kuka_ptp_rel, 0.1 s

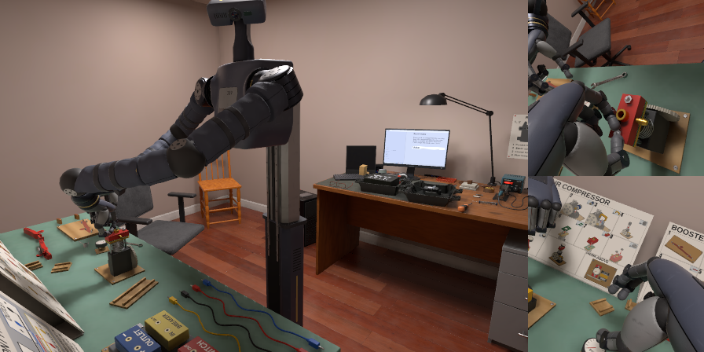R joints 6 61 -38 92 -19 16 90, 498 -280 983, 29 51 -81, 83 29 47, 46, tips 15 16 124, 24 77 126, 7 77 126, -10 40 66, -21 39 60. L joints 60 5 -76 52 97 -73 -86, 514 -54 985, 1 0 -100, 54 84 0, 1, tips 18 -34 106, 20 -55 108, 7 -45 63, -9 -41 57, -22 -41 52. Torso joints 904. Base. Camera 637 977 1383, -54 -81 -23, -83 56 -2

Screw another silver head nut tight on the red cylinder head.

R: PTP_REL {A1 -0.06, A2 0.10, A3 -0.04, A4 0.40, A5 -0.04, A6 -0.36, A7 0.02}
R: GRIP(46.3)
L: PTP_REL {A1 0.33, A2 -0.94, A3 -0.05, A4 -1.72, A5 0.11, A6 -1.82, A7 -3.06}
L: GRIP(0.2)
L: SET_thumb({thumb_x -0.5, thumb_y 3.1, thumb_z 1.5})
L: SET_index({index_x -0.2, index_y -4.1, index_z 2.0})
